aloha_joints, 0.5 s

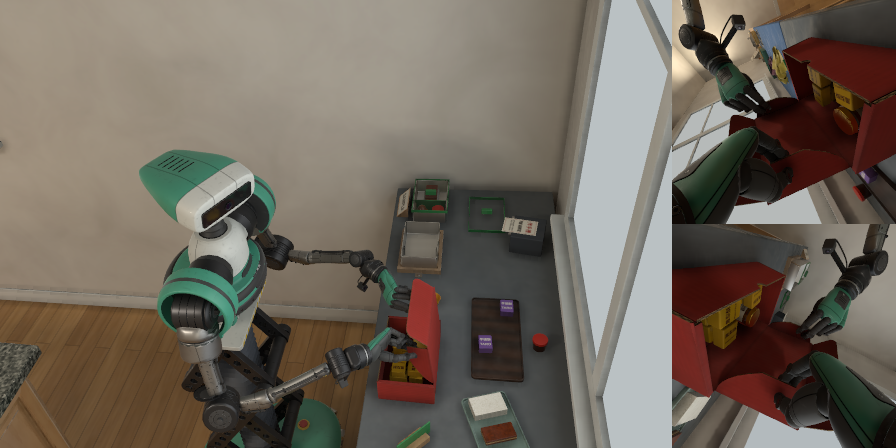R joints 3 19 -15 114 46 -34 -106, 537 -94 184, 97 -1 -26, 1 100 0, 0, tips 18 43 121, 24 56 125, 7 54 124, -10 43 56, -22 42 51. L joints 3 17 -13 113 51 -37 -112, 540 96 181, 96 -1 -26, 1 100 -1, 0, tips 18 -46 121, 23 -58 125, 5 -56 124, -10 -43 56, -22 -42 51. Torso joints 371. Base. Camera 658 -1231 1607, -19 75 -64, 98 17 -10
[0.048, 0.292, -0.226, 1.966, 0.884, -0.642, -1.955, 0.00, 0.018, -0.046, 0.121, 0.023, -0.058, 0.125, 0.005, -0.056, 0.124, -0.010, -0.043, 0.056, -0.022, -0.042, 0.051, 0.053, 0.335, -0.269, 1.986, 0.808, -0.599, -1.858, 0.00, 0.018, 0.043, 0.121, 0.024, 0.056, 0.125, 0.007, 0.054, 0.124, -0.010, 0.043, 0.056, -0.022, 0.042, 0.051, 0.371, 0.000, 0.000, 0.000]

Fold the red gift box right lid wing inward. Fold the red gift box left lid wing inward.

[0.049, 0.307, -0.220, 1.964, 0.908, -0.640, -1.963, 0.00, 0.018, -0.062, 0.113, 0.021, -0.046, 0.120, 0.006, -0.048, 0.119, -0.010, -0.043, 0.056, -0.021, -0.042, 0.051, 0.055, 0.353, -0.266, 1.982, 0.834, -0.594, -1.865, 0.00, 0.019, 0.062, 0.113, 0.022, 0.046, 0.121, 0.006, 0.044, 0.119, -0.010, 0.043, 0.056, -0.021, 0.041, 0.052, 0.371, 0.000, 0.000, 0.000]
